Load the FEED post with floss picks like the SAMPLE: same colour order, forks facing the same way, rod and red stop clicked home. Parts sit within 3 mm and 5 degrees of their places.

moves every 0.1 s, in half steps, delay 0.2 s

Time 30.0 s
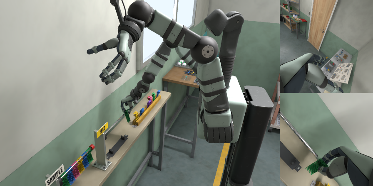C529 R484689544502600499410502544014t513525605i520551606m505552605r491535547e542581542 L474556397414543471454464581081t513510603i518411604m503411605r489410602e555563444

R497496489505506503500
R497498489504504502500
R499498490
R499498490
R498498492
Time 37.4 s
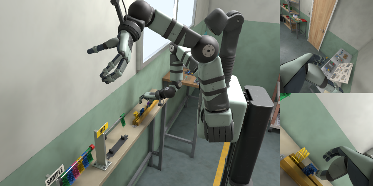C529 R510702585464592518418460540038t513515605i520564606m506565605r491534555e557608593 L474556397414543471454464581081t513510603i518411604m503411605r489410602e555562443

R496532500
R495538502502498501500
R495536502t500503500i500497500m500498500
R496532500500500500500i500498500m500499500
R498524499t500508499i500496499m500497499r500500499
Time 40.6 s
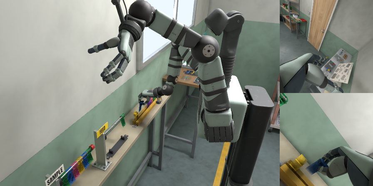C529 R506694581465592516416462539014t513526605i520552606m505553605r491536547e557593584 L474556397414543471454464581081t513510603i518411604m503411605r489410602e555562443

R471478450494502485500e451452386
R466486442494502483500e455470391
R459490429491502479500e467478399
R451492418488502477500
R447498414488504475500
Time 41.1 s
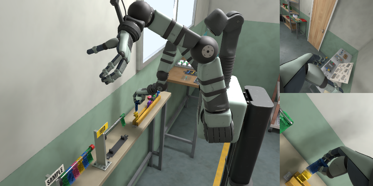C529 R497688566479597511412476542014t513526605i520552606m505553605r491536547e547580556 L473556397414543471454464581081t513510603i518411604m503411605r489410602e555562443

R449502415491504475500
R457504428493506480500
R469504449494506485500
R486504472498502492500
R498500492499500497500
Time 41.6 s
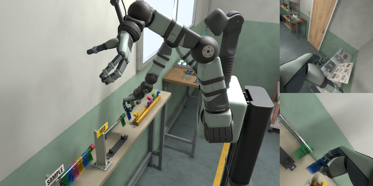C529 R485688546498600504412496547014t513526605i520552606m505553605r491536547e543580542 L473556396414543471454464581081t513510603i518411604m503411605r489410602e555562443

hold
hold
hold
hold
hold
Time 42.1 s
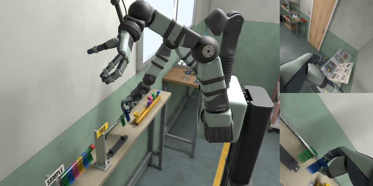C529 R484689544500600503412499547014t513526605i520552606m505553605r491536547e542581539 L474556397414543471454464581081t513510603i518411604m503411605r489410602e555562443

R504500502
hold
hold
R502498501
hold
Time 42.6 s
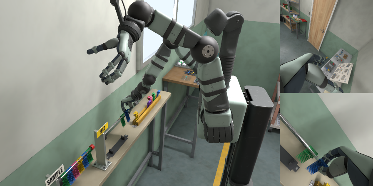C529 R484689544500600503412499547014t513526605i520552606m505553605r491536547e542581539 L474556397414543471454464581081t513510603i518411604m503411605r489410602e555562443

R501498498
R498498495500502500500
R498498492498502499500
R497498489
R496498491
R498498492
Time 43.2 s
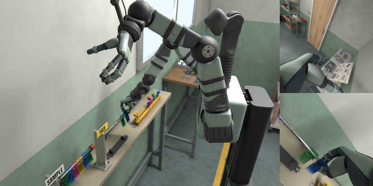C529 R483689543501600503412500548014t513526605i520552606m505553605r491536547e541581538 L474556397414543471454464581081t513510603i518411604m503411605r489410602e555562443

R499498490
R499498490
R499498490
R496500491
R496500491
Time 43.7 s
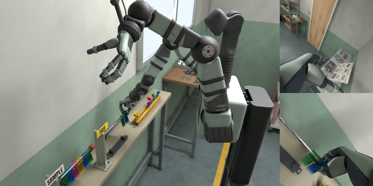C529 R482688541501600503412500548014t513526605i520552606m505553605r491536547e541582537 L474556397414543471454464581081t513510603i518411604m503411605r489410602e555562443

R498498492498502499500
R499498490
R499498490499500497500
R496498491497500496500
R496498491497500496500
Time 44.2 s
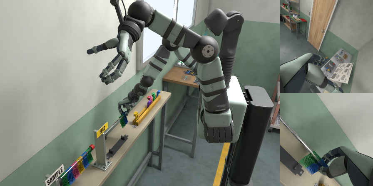C529 R481689538502600502413501549014t513526605i520552606m505553605r491536547e540582535 L474556397414543471454464581081t513510603i518411604m503411605r489410602e555562443

R498500492497500496500
R499500490
R497498489
R496498491
R498500492
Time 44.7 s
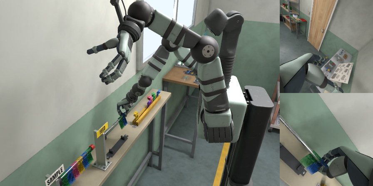C529 R479689535505600500413504548014t513526605i520552606m505553605r491536547e539583534 L474556397414543471454464581081t513510603i518411604m503411605r489410602e555562443

R498500492
R499498493
hold
hold
hold
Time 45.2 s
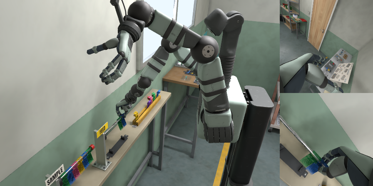C529 R478689533505600500413504549014t513526605i520552606m505553605r491536547e539584533 L474556397414543471454464581081t513510603i518411604m503411605r489410602e555562443

R502502501
R503504504
R503504504
R501504503t501509497i499494498m500496498
Rt500503499i500498499m500499499
Rt501500500i500501500m500501500
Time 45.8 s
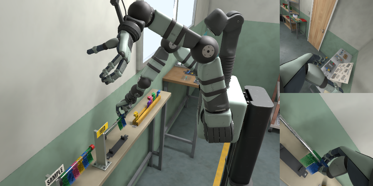C529 R478689533505600500413504548014t512525605i520552606m505552605r491536547e538584533 L474556397414543471454464581081t513510603i518411604m503411605r489410602e555562443

Rt501500500
Rt500499500i500501500m500501500
Ri500502500m500502500
Rt500497500i500504500m500504500
Rt500494500i500509500m500507501r500499502
Rt500494500i499508500r500499504
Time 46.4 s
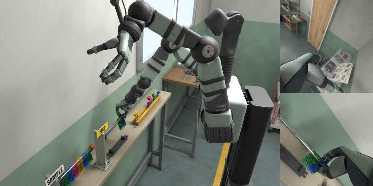C529 R478690533505600500413504548018t513523605i521553605m505554605r491536547e538584533 L474556397414543471454464581081t513510603i518411604m503411605r489410602e555562443

Rt500497500i499504500m500503500r500499504
Rr500499505
Ri500499500r500499504
R502494501t500499500i501500500m500501500r500500503
R500476504t500496500i500503500m500504500r500500502
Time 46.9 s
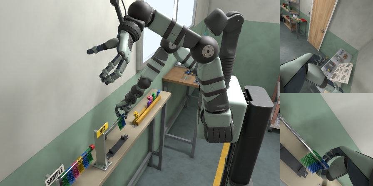C529 R478690533505600500413504548031t512518605i520561606m505560605r492534553e538585533 L474556397414543471454464581081t513510603i518411604m503411605r489410602e555562443

R501458510498504499500
R519458527497524496500i500503500
R541470546496546495500
R556482556494562494500
R564492563493570496500
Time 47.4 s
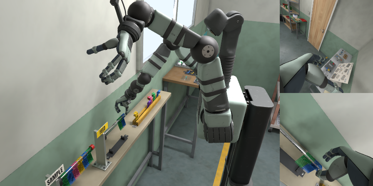C529 R479683536506600499417506555037t512514605i520564606m505564605r492534555e542580534 L473556397414543471454464581081t513510603i518411604m503411605r489410602e555562443

R564496563493572496500
R563498564491570495500
R560500565490570497500
R559502567491572500500
R556504568493572501500
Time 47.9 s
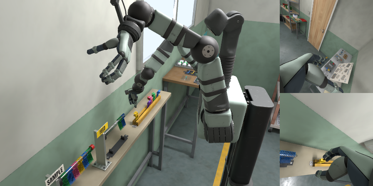C529 R497681554506599486472515595038t512514605i520565606m505564605r492534555e547577544 L473556397414543471454464581081t513510603i518411604m503411605r489410602e555562443

R554508568493572501500
R549512568492570502500
R545512571491570504500
R542514573491572504500
R539518574493572505500
